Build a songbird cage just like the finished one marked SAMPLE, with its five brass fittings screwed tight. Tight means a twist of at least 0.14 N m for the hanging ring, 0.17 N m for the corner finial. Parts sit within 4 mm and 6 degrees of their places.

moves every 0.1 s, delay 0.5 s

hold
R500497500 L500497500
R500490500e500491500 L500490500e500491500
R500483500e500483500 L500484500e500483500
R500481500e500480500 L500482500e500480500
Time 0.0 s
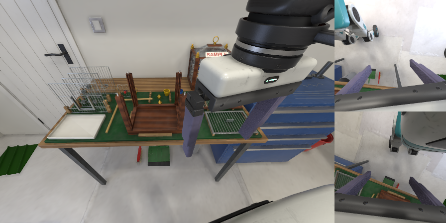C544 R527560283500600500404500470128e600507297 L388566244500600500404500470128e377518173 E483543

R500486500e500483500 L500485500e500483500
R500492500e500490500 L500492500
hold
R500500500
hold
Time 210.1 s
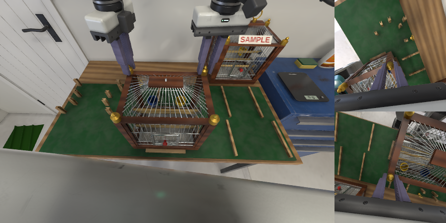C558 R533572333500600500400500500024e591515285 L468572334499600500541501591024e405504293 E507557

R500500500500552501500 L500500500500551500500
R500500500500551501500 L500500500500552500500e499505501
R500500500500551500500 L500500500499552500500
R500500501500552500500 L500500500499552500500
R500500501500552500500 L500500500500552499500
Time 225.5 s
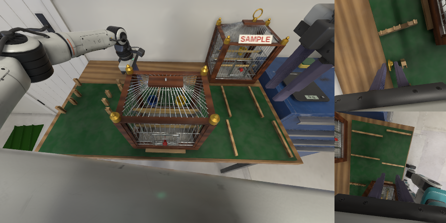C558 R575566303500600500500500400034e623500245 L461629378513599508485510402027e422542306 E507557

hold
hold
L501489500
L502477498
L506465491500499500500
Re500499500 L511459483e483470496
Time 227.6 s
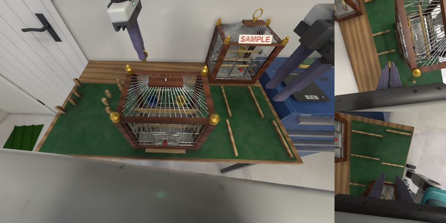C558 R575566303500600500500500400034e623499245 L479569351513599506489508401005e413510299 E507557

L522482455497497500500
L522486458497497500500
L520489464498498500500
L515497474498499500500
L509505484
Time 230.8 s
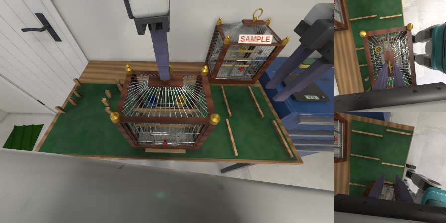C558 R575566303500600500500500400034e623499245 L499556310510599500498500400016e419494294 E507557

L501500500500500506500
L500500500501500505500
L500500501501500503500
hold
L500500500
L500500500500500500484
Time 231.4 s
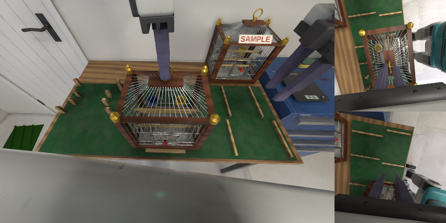C558 R575566303500600500500500400034e623499245 L499556310504600500498500400016e422493294 E507557

hold
hold
hold
hold
hold
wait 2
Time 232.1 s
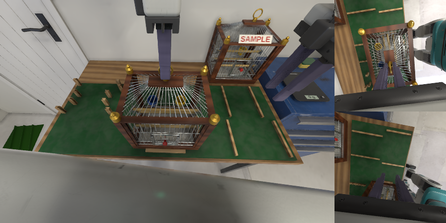C558 R575566303500600500500500400034e623499245 L499556310500600501498501400016e426492294 E507557

L500500500500521500500
L500500500500542500500
L500501500500550500500e499512507
L500501500500550500500
L500501500501550500500
L500501500501550500500
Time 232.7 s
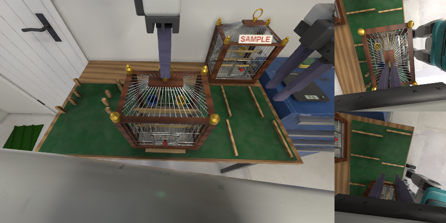C558 R575566303500600500500500400034e623499245 L500556310500600500494500400005e426492295 E507557

L500501500501550500500e500510505
L499501500501550500500
L499501500501550500500
L499501500501550500500
L499501500501550500500e500509504
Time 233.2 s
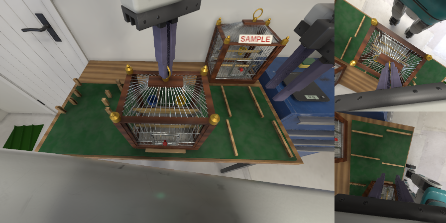C558 R575566303500600500500500400034e623499245 L500556310500600500416500445005e426499298 E507557

L499501500501550499540e499505502
L499501500501550499540e498504501
L499501500501547499540
L499501500501530499537
L500500500500507500500
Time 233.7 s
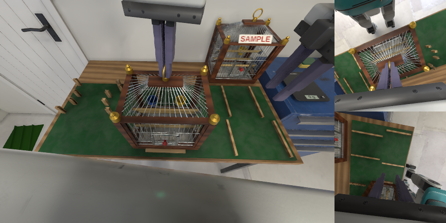C558 R575566303500600500500500400034e623499245 L500556310500600500406500535005e427505302 E507557

L501500500500479500500
L501500500500458500500
L500500500500450500500e497486494
L499500500500448500500
L500500500500448499500
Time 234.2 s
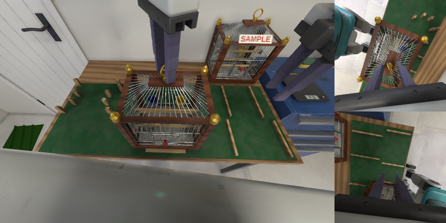C558 R575566303500600500500500400034e623499245 L499556310500600500454500589048e427508303 E507557

L500500500500448499500
L500499500499448500500e499487494
L500500500499448500500
L500500500500448500500
L500500500500448500500
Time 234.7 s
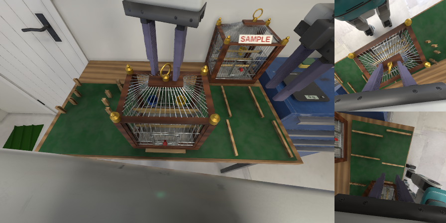C558 R575566303500600500500500400034e623499245 L499556310500600500404500528048e426504301 E507557

L500499500500448499500e499486491
L501499500500448499460
L500500500499448500460
L500500500499448500460e501486491
L500500500500448500460
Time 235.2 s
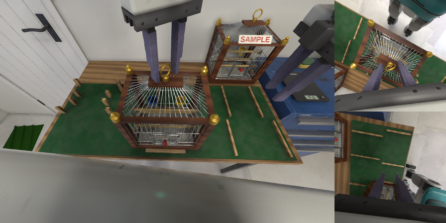C558 R575566303500600500500500400034e623500245 L499557310500600500423500436048e426498298 E507557

L501499501501452499475
L501500501500470500500
L501500501500493500500
L500500501500520499500
L500500501500542500500e498510507
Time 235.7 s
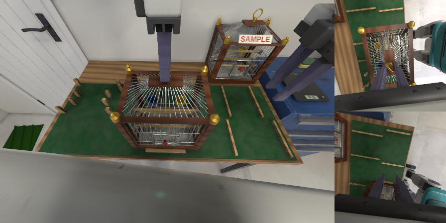C558 R575566303500600500500500400034e623499245 L499556309500600500511500401014e426491293 E507557

L501500501501551500500
L501500501501553499500
L501500500500553500500
L501500500500552500500e499512507
L500500500500552499500
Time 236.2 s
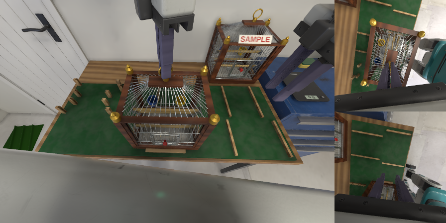C558 R575566303500600500500500400034e623499245 L499556310500600500526500403005e426488292 E507557

L500500500501552500500
L500500499501552500500
L500500499500552500500e501511506
L500500499501552500500
L499500499501552500500
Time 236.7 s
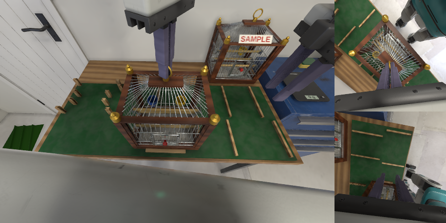C558 R575566303500600500500500400034e623499245 L499556310500600500434500425005e426495296 E507557

L499500499501552500500e500509504
L499501499501552500540
L499501499501552499540
L498501499501549499540
L498501500501531500540
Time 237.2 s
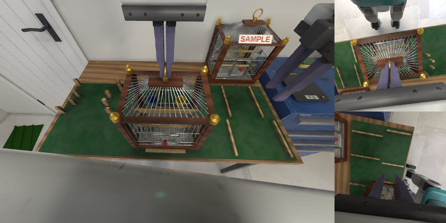C558 R575566303500600500500500400034e623499245 L500556310500600500401500513005e426502300 E507557

L500500500500507500524
L501500500500480500500e498493497
L500500500500459500500
L500499500500449499500
L500500500500447499500
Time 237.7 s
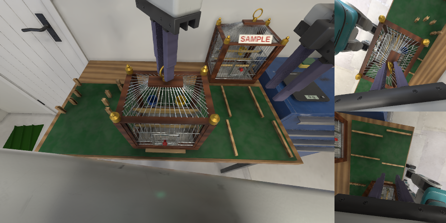C558 R575566303500600500500500400034e623499245 L499556310500600500451500587035e427508303 E507557

L500500500499448500500e498487494
L500500500499448500500
L500500500500448500500
L500500500500448500500
L500499500500448500500e499487493
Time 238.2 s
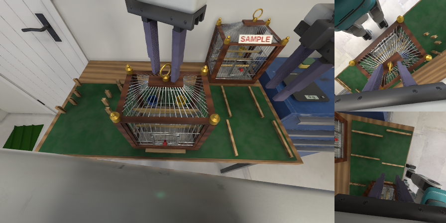C558 R575566303500600500500500400034e623499245 L500556310501600501411500546048e426506302 E507557

L501500500500448499500
L500500500500448499500
L500500500499448499460e499486491
L500500500499448500460
L500500500500449500460
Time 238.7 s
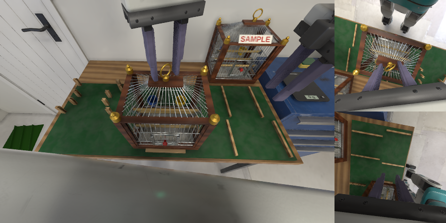C558 R575566303500600500500500400034e623499245 L499556310500600500412500452048e426500299 E507557

R500500500 L500500500500449500500
L500500500500452500460e502486490
L500499500500469500478
hold
hold
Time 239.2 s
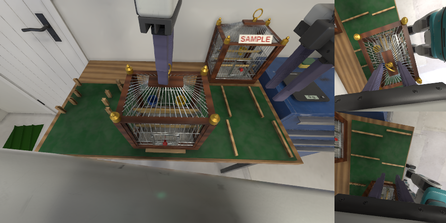C558 R575566303500600500500500400034e623499245 L500556310500600500491500400048e426492294 E507557

hold
hold
hold
L500501501500521500500
L500501501500543500500
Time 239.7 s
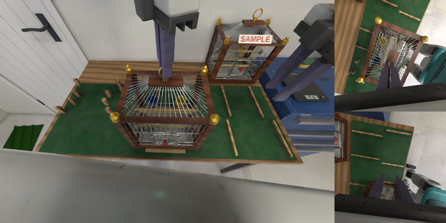C558 R575566303500600500500500400034e623499245 L500556310500600500546500411005e427487291 E507557

L500501501500551500500e497513509
L500501500500552500500
L500501500501552500500
L500501500500552500500
L500501500500552500500e499512507
L500501500501552500500
L500501500501551500500
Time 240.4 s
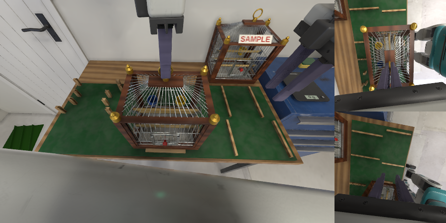C558 R575566303500600500500500400034e623499245 L500556310500600500497500400005e426491294 E507557

L499501500501551500500
L499501500501552500500e500511505
L499501500501552500500
L499501500501551500500
L499501500501551499540e500509504
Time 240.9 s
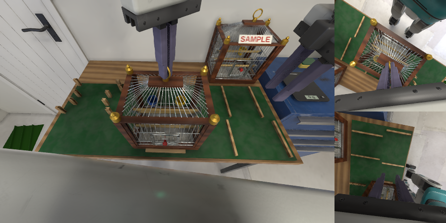C558 R575566303500600500500500400034e623499245 L500556310500600500416500446005e426498298 E507557

L499501500501552499540
L499501500501548499540
L499501500501530499540
L499501500501507499540
L500500500500480499524
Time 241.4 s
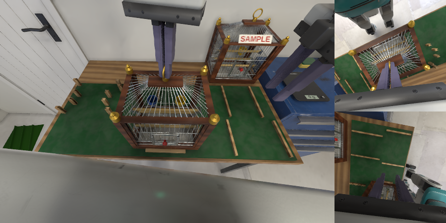C558 R575566303500600500500500400034e623499245 L500556310500600500408500539005e426505301 E507557

L501500500500459500500
L501500500500450500500e498488495
L500500500500448500500
L500499500500447499500
L500499500499448499500e498488494
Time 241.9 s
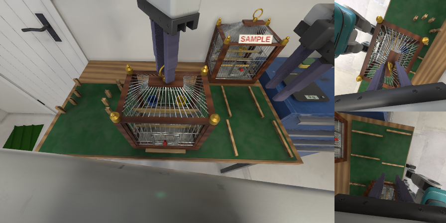C558 R575566303500600500500500400034e623499245 L499557310500600500449500586045e427509303 E507557

L500500500499448500500
L500500500500448500500
L500500500500448500500e499487493
L500500500500448499500
L500500500500448499500
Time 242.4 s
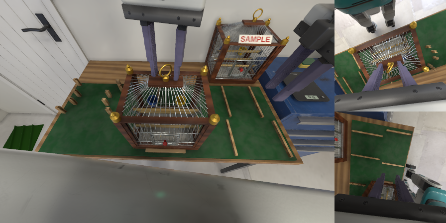C558 R575566303500600500500500400034e623499245 L500557310500600501401500515048e426504301 E507557

L500500500499448500460e500487492
L500500500499448500460
L500500500500448500460
L500500500500449500500e501485490
L500499500500452500500
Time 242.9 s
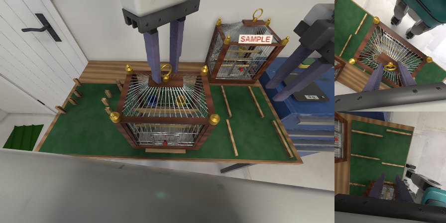C558 R575566303500600500500500400034e623499245 L500557310500600501433501426048e425497297 E507557

L500499500500470500469
L500500501500493500500
L500501501500520500500
L500501501501541500500
L500501501500551499500e497513508
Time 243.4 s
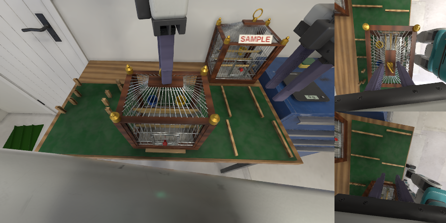C558 R575566303500600500500500400034e623499245 L499557310500600500524500403031e426489292 E507557

L500501501500553500500
L500501500501553500500
L500501500500552499500
L500501500500552500500
L500501500500553500500e499512507
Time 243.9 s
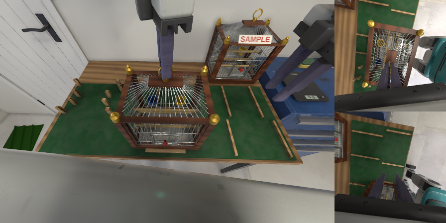C558 R575566303500600500500500400034e623500245 L500557310500600500520500402005e426490293 E507557

L500501500500553500500
L499501500501552500500
L499501500500552500500
L499501500501552500500e500509504
L499501500501552500500
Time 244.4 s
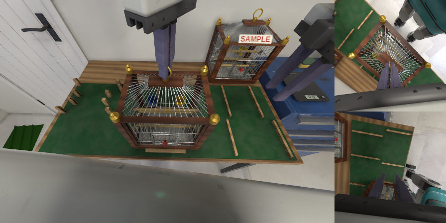C558 R575566303500600500500500400034e623499245 L500556310500600500429500429005e426497298 E507557

L499501500501552500540
L499501500501552499540
L499501500501548499540
L499501500501530500540
L499501500500508499540
